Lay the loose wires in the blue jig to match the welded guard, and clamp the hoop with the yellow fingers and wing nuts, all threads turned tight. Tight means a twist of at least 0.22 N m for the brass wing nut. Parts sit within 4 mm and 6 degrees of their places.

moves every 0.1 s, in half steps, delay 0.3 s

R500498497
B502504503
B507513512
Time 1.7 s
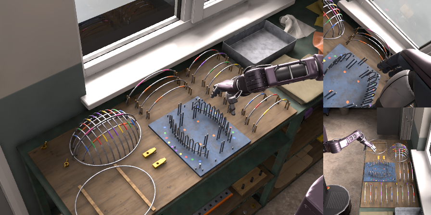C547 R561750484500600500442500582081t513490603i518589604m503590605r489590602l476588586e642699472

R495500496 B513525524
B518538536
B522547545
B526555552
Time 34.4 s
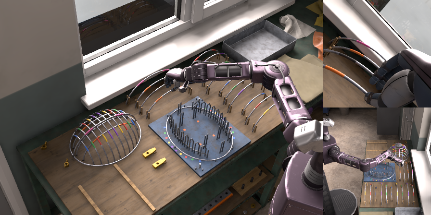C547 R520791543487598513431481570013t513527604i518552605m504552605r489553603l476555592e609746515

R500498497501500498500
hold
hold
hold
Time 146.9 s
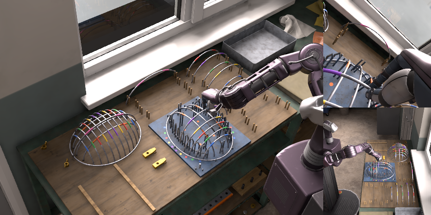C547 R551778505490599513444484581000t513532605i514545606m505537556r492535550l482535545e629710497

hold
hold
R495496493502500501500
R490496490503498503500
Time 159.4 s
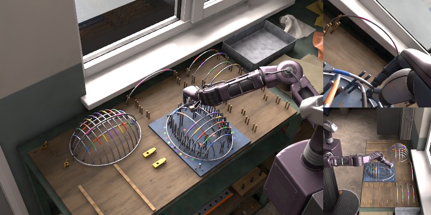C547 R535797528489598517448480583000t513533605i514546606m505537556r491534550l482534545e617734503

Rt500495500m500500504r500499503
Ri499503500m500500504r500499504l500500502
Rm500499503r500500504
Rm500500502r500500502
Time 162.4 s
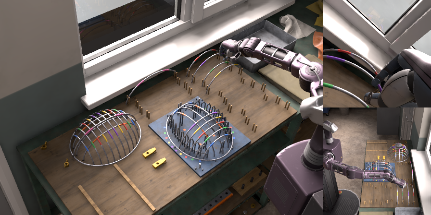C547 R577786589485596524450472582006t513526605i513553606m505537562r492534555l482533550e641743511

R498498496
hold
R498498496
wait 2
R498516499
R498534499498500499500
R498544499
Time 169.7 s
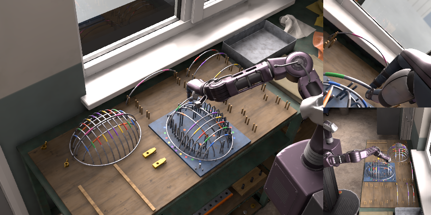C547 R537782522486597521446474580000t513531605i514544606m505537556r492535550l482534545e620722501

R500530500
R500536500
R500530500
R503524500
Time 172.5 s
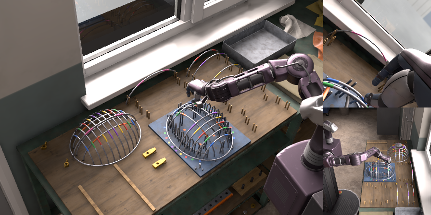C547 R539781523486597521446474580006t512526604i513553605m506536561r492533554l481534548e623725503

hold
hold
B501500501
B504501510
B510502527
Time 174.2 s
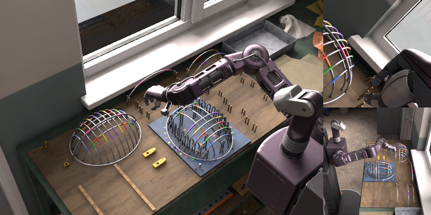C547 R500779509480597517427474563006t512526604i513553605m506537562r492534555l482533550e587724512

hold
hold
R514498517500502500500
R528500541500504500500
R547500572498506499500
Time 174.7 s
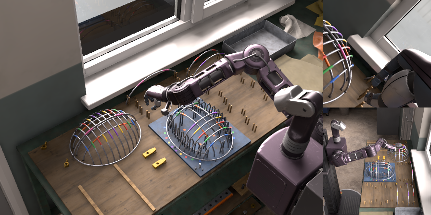C547 R500780509481597517427474563006t512526604i513553605m506537562r492534555l482533550e587724511

R560498594498508499500e566502539
R568498606498510499500e577498538
R573498610498510499500e579500534
R573498610498510499500e578506531
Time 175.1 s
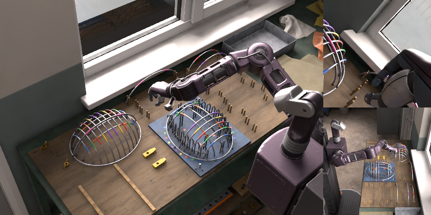C547 R506780519482597517429475565006t512526604i513553605m506537562r492534555l482533550e596725517

R572498611498510499500e572510526
R572498611500512497500e566512521
R572498611498512496500e560512516
R571498608497510497500e554514513
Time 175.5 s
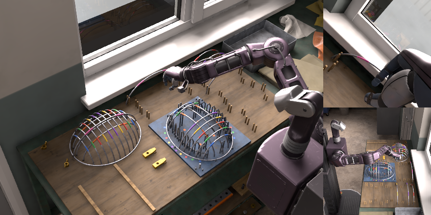C547 R521780542483597516433476571006t512526604i513553605m506537562r492534555l482533550e611726524

R572498611498510499500e548514511
R572498611498510499500e539516509
R571498608500510497500e531518507
R571500608500510497500e519524508
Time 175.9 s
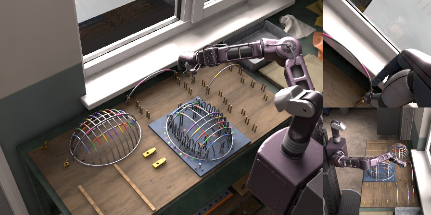C547 R535780564486598516438479576006t512526604i513553605m506537562r492534555l482533550e622728527

R572498611500512500500e509528508
R570500607500512500500e496530507
R563502599501510498500
R548512574500506497500
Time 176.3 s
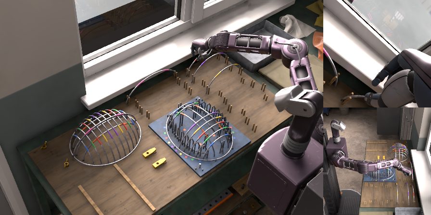C547 R550780587489598515443481580006t512526604i513553605m506537562r492534555l482533550e627733528

R530522545
R513518519501502498500
R503506505
R500498497
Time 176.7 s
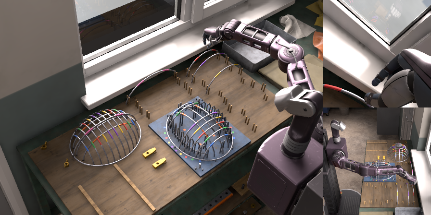C547 R562782605490598514448482583006t512526604i513553605m506537562r492534555l482533550e623740529

hold
hold
R498516496
R498532496
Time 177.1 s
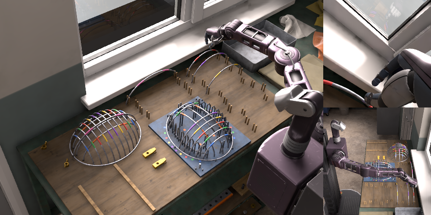C547 R563784607491598515448482584006t512526604i513553605m506537562r492534555l482533550e623741529

R498544496
R498540496500502503500
R498524496
hold
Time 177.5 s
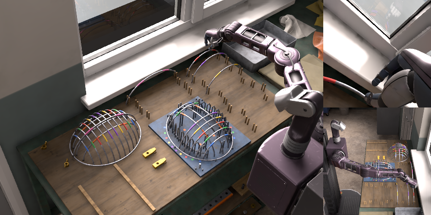C547 R563788607491598515448482584006t512526604i513553605m506537562r492534555l482533550e622743530

hold
hold
hold
hold
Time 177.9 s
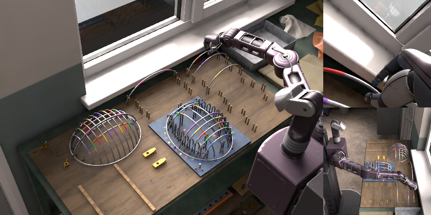C547 R562792607490598515449481584006t512526604i513553605m506537562r492534555l482533550e623745530

R498498496
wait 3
Rt500505500i500495500
hold
Rt500505500i501495500
Rt500504500i501494500
Rt500504500i501495500
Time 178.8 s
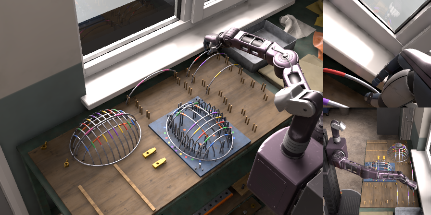C547 R562792606490598515449481584003t512528604i513551606m506537562r492534555l482533550e623745530

Rt500502500
Rt501505498i501494497m500500499r500500499l500500499
Rt501506497i501493497m500500497r500500498l500500498
Rt501509497i501492497r500500497
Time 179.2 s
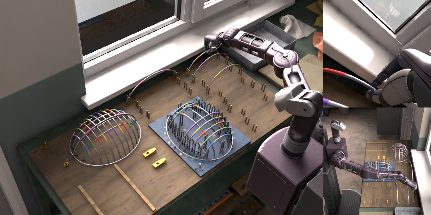C547 R562792606490598515449481584000t512532605i514546606m506537562r492534555l482533550e623745530

Rm500500497l500500498
Rt501508498m500500497r500500498l501500498
Rr500500498
R500490497
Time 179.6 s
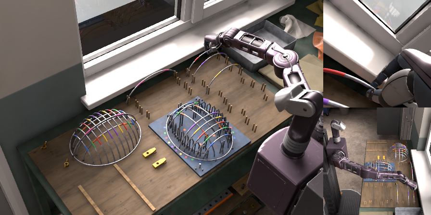C547 R562792606490598515449481584000t513533604i514545606m506537559r492534553l482533548e623745530

R500482497m500500499r500501498l500501499
R501468496
R501454496
R501446496
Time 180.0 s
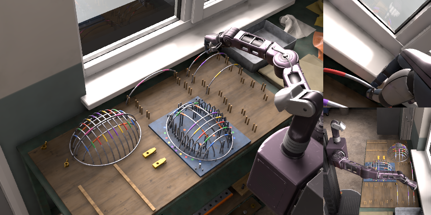C547 R562791607489598515449481584000t512533604i514545606m506537557r492534551l483533546e623744530

R500452497
R498466496
hold
hold
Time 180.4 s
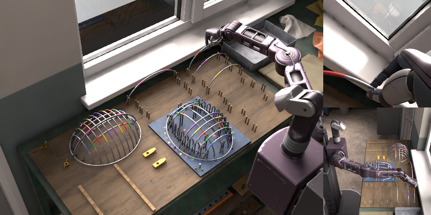C547 R562782606490598515449481584000t512533604i514545606m506537556r492534550l482534546e623741529

hold
hold
hold
R500476497e494484498
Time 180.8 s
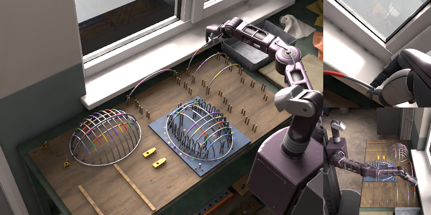C547 R562780606490598515449481584000t512533604i514545606m506537556r492534550l482534546e623740529

R501452496
R498420490
R495406478
R485416443
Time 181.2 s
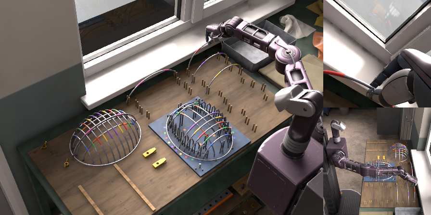C547 R562776606490598515449481584000t512533604i514545606m506537556r492534550l482534546e622737529

R477440406500498497500
R474468380e555444483
R471488372498500499500e544452482
R468500370e530462483
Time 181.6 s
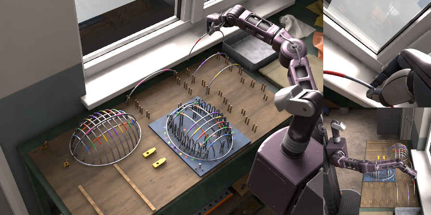C547 R559761597490598516449482584000t512533604i514545606m506537556r492534550l482534546e627727527

R465500367e517468486
R466500365497498497500e504468485
R467500367e494468485
R467500367e483468483
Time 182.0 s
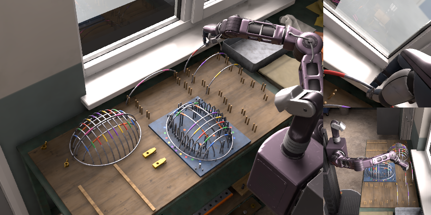C547 R553760571491598516449482584000t512533604i514545606m506537556r492534550l482534546e634719523

R466500365e473466483
R466500368496498499500e463464479
R466504368
R468522375
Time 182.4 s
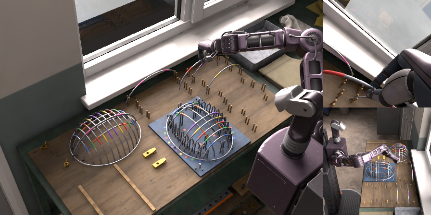C547 R547759546491598515448483584000t512533604i514545606m506537556r492534550l482534546e631712520

R472544386e435470469
R481572422e437486479
R490588458498500499500e449512496
R496582486e463532513
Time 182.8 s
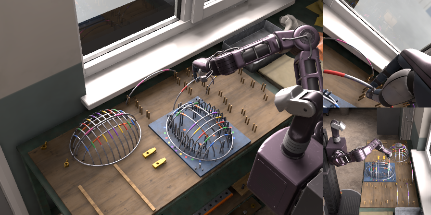C547 R541764522491599513448484584000t512533604i514545606m506537556r492534550l482534546e620706515

R498560496e476528514
R500530497
hold
R500500497
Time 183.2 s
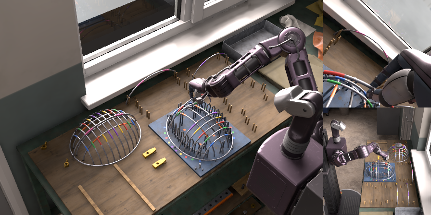C547 R540779517492599513448485584000t512533604i514545606m506537556r492534550l482534546e612709516

hold
hold
hold
R503512500
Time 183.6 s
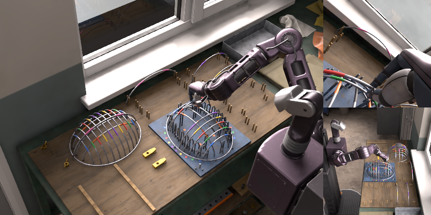C547 R540780517492599513447485584000t512533604i514545606m506537556r492534550l482534546e612710516

R505526504
R505534504
R503532500
R501522498
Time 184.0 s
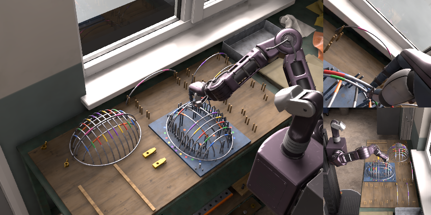C547 R540783517492599513447485584000t512533604i514545606m506537556r492534550l482534546e612712517

R503514500
R503510500
R503510500
R501510498
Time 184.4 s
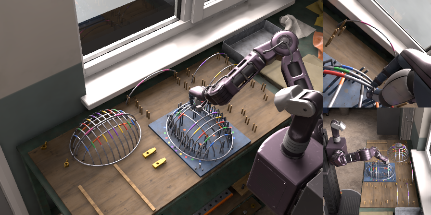C547 R541788518492599513447485584000t512533604i514545606m506537556r492534550l482534546e611715519

R498508499
hold
hold
hold
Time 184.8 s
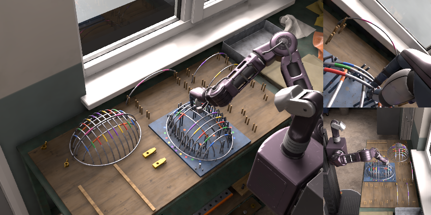C547 R541790518492599513447485584000t512533604i514545606m506537556r492534550l482534546e610716519

Rt501504499i501496499
R500500497t500501500i500499500
Rt500498500i500502500
Rt500496500i499504500
Rt500493500i499507499m500500502r500500501l500500501
Rt500495500m500500504r500500502
Ri499503500m500500504l500500501
Ri500501500m500499503r500500502l500500501
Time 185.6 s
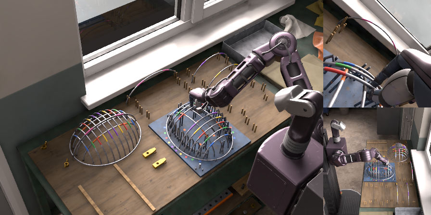C547 R541790518492599513447485584000t512530605i513548606m506537556r492534550l482534546e610717519

R500498497m500500502l500500501
Rr500500502l500500501
Rl500500501
Rm499500501r500500502l500500501
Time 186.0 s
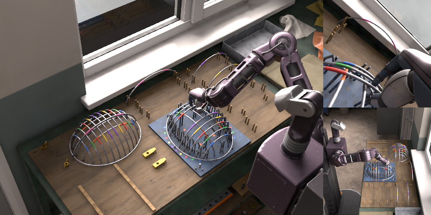C547 R541790518492599513447485584006t512526605i513553605m506536562r492534554l482534548e610717519

R500486497l500500501
R500466497m500500501l500500501e512474489
R510450513l500499502
R529446540
R551458570
R563478591e605526524
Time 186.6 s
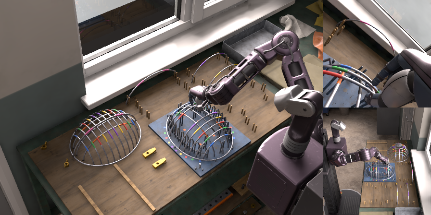C547 R542785519492599513447485584006t512526605i513553605m505536563r492534555l482533549e613713518

R568492600502500501500e609556531
R570496604e609566525
R571498603503500500500e599566515
R571498603503500500500
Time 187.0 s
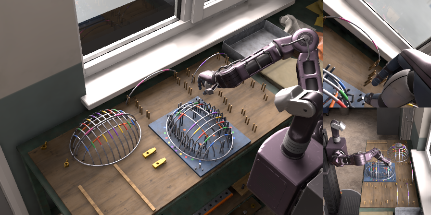C547 R553779536491599513447485584006t512526605i513553605m506536563r492534555l482533550e633717522

R571496603504502501500
R571496603e565542494
R571498600e555540493
R568500597
